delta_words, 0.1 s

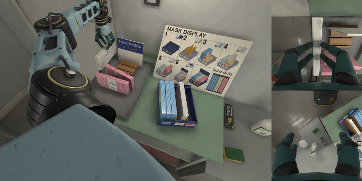R 406 233 38, 0 100 0, -62 0 78, 112, tips 19 -66 131, 19 66 131, -19 66 131, -19 -66 131. L -174 483 671, 0 100 0, 92 0 -38, 17, tips 19 16 130, 19 -17 130, -19 -17 131, -19 16 131. Base. Head 51 54. Camera 639, 0 82 58, 100 0 0

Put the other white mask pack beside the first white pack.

R right 0 tipaway 0i500500500m500500500 L right 2 up 66 near 18 ccw 1 close 15t500491497i500515495m500515495r500484494 B500500500
